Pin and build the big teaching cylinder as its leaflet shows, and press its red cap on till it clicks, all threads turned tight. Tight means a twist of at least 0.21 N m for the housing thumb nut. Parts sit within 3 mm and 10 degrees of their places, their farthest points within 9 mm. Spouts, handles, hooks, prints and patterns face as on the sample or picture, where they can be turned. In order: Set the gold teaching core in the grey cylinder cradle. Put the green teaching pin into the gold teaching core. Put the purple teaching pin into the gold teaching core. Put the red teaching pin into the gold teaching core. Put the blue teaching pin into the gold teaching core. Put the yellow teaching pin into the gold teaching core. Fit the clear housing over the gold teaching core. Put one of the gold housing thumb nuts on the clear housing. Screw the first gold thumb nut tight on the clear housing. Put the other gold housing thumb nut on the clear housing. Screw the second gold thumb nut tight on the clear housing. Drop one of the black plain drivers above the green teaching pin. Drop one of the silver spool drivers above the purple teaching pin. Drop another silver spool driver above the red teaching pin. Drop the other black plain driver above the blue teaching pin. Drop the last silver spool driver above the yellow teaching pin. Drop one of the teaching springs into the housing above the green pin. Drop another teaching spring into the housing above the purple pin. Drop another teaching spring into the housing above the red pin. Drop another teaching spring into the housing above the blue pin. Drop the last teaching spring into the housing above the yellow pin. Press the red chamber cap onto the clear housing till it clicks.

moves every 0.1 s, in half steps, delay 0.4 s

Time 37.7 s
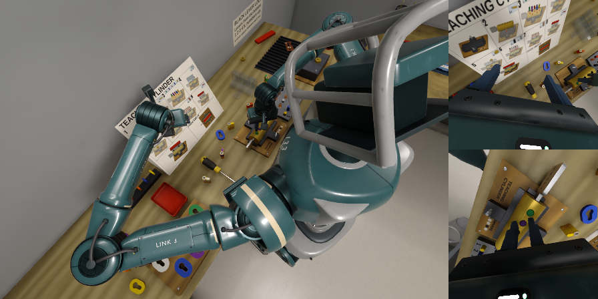C562 R527690376500600500402500483021e584608414 L446638351491585552598500518090e431609253

R544498595
R544500595
R544500595e566500493
R544502595
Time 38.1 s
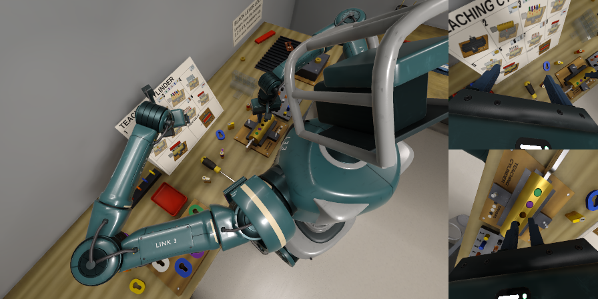C562 R530687384500600500402500483021e594606415 L446638351491585552598500518090e431609253

R544508593
R537530577
R527550556
R513550532
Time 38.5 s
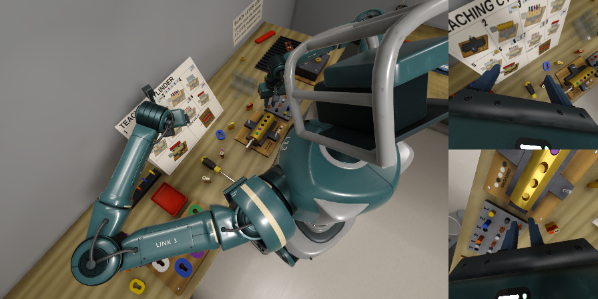C562 R541687406500600500402500483021e610608414 L446638351491585552598500518090e431609253

R504538514
R500520502
R500508500
hold
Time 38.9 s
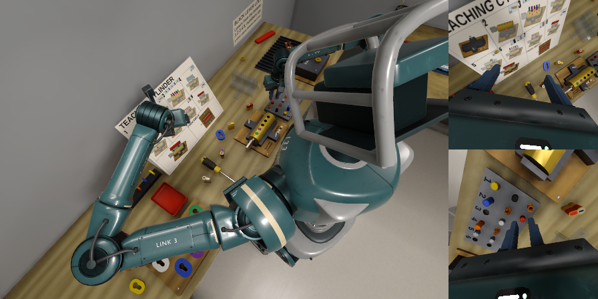C562 R548694420501600500402500483021e618611413 L446638351491585552598500518090e431609253

hold
R500506500500502500500
R498514500
R498520500
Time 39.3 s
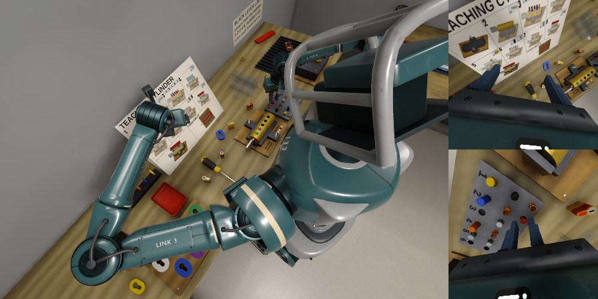C562 R548697421501600500402501483021e617614414 L446638351491585552598500518090e431609253

R498520500
R500516500
R500510502
R500504502
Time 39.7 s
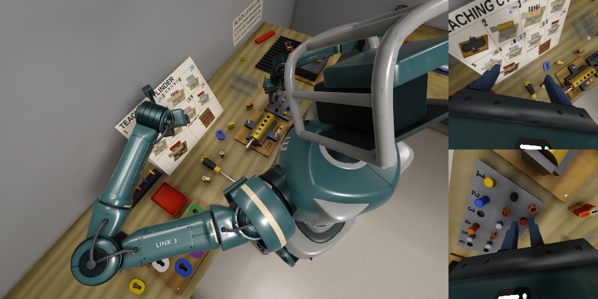C562 R548699421501600500401501483021e617614414 L446638351491585552598500518090e431609253

hold
R500500500500500500479
hold
hold
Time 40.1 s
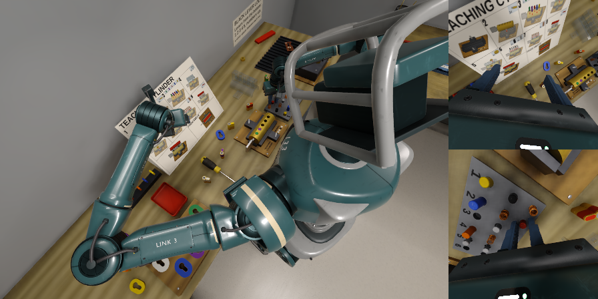C562 R548702421501600500401501483021e616616414 L446638351491585552598500518090e431609253

hold
hold
hold
R500486500
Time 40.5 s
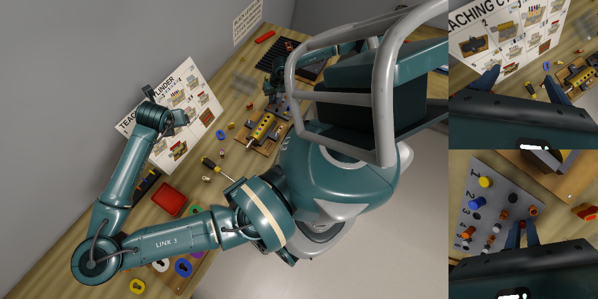C562 R548702421501600500401501483013e616616414 L446638351491585552598500518090e431609253

R500468498
R502440498e516468494 L500500500
R500418494
R489416470
R475430440
